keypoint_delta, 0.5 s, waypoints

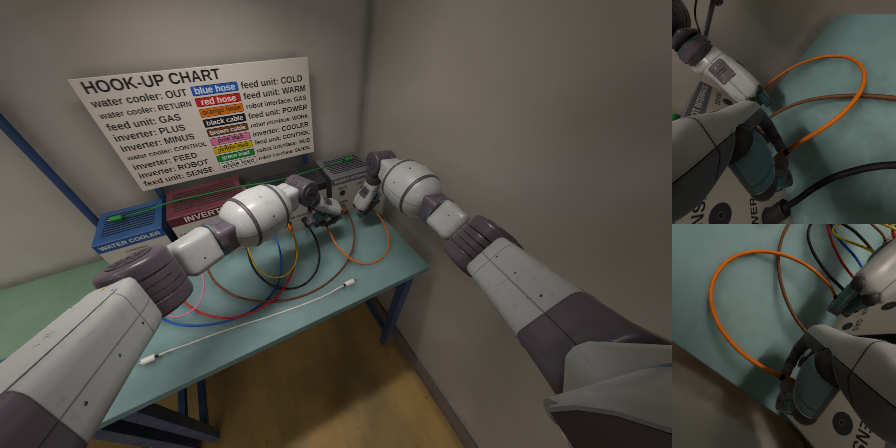R 147 678 798, 31 82 48, -77 51 -38, 0, tips 23 44 133, 28 71 136, 9 56 78. L -43 675 698, -21 95 23, -89 -9 -44, 0, tips 23 -43 133, 27 -72 137, 9 -56 79. Base. Camera 736, 0 70 72, 100 0 0

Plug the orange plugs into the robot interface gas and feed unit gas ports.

R496511514501499501501499501t505515493i502484490m500500500 L494515519503501502495500498t503486493i503516490m500500498 B500500500
